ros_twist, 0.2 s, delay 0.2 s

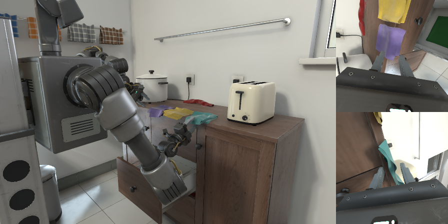R 621 -201 788, 90 -9 42, -42 4 91, 45. L 588 125 868, 76 -7 -65, -64 6 -76, 40. Base. Camera -224 -755 1080, 74 64 -23, 65 -76 -1

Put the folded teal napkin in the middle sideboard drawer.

right_twist: {linear: {x: 0.009, y: -0.001, z: 0.018}, angular: {x: 0.02, y: 0.20, z: 0.00}}
right_gripper: {position: 0.045}
left_twist: {linear: {x: 0.000, y: 0.000, z: 0.000}, angular: {x: 0.00, y: 0.00, z: 0.00}}
left_gripper: {position: 0.040}
cmd_vel: {linear: {x: 0.000, y: 0.000}, angular: {z: 0.00}}
